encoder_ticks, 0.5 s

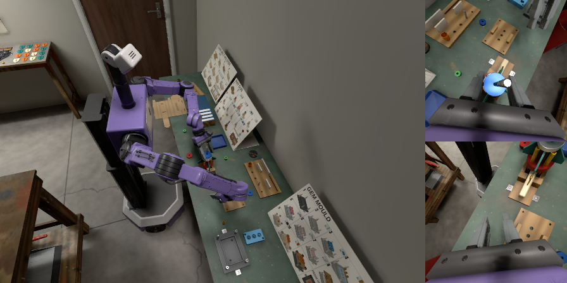R joints 137 40 0 84 14 -95 60, 433 -393 125, -39 40 -83, 72 70 0, 31. L joints 76 11 99 106 -97 -82 -123, 428 -162 160, 28 -51 -81, -87 -49 0, 51. Torso joints 729. Base. Camera 296 -880 1171, 13 61 -78, 99 -16 4
3611,2509,2043,3008,2203,962,2731,31,2910,2179,3178,3251,943,1113,646,51,729,0,0,2048

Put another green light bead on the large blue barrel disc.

3612,2509,2043,3009,2202,962,2731,31,2930,2197,3186,3280,970,1099,661,58,729,0,0,2048
